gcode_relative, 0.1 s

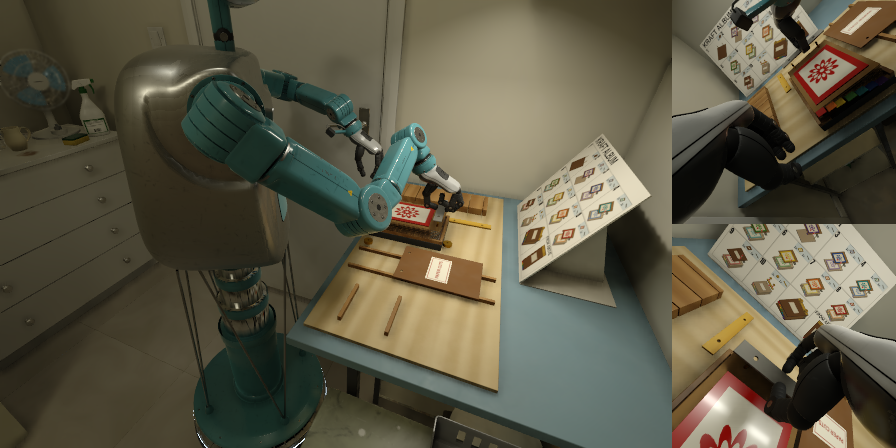R 564 -49 87, 2 3 -100, 81 -58 0, 9, tips 18 30 106, 18 63 108, 7 45 63. L 433 200 112, 0 0 -100, -86 50 0, 16, tips 16 -31 124, 21 -62 125, 4 -62 125. Base. Camera 111 -770 540, 18 83 -52, 98 -22 -1

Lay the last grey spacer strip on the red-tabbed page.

T1 G91 G1 X1.0 Y0.2 Z-2.0 A0.0 B0.0 C0.0 S0.0
T2 G91 G1 X0.0 Y0.0 Z0.0 A0.0 B0.0 C0.0 S15.7
